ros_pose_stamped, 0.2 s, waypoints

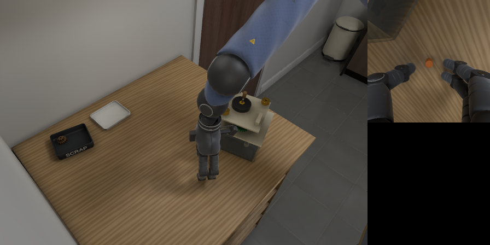R 627 8 38, 1 0 -100, -73 68 0, 56, tips 0 -40 177, 15 39 178, -15 39 178. Base. Camera 387 428 754, 41 -53 -74, -77 -63 3
pose: {position: {x: 0.6270, y: 0.0078, z: 0.0380}, orientation: {x: -0.400, y: 0.917, z: 0.000, w: 0.005}}
gripper: {position: 0.0563}
thumb: {thumb_x: 0.0000, thumb_y: -0.0398, thumb_z: 0.1767}
index: {index_x: 0.0152, index_y: 0.0390, index_z: 0.1782}
middle: {middle_x: -0.0152, middle_y: 0.0390, middle_z: 0.1782}
base: {forward: 0.0000, left: 0.0000, turn_left: 0.000}

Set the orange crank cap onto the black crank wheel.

pose: {position: {x: 0.6271, y: 0.0080, z: 0.0284}, orientation: {x: -0.400, y: 0.917, z: 0.000, w: 0.006}}
gripper: {position: 0.0395}
thumb: {thumb_x: 0.0000, thumb_y: -0.0319, thumb_z: 0.1766}
index: {index_x: 0.0152, index_y: 0.0321, index_z: 0.1782}
middle: {middle_x: -0.0152, middle_y: 0.0321, middle_z: 0.1782}
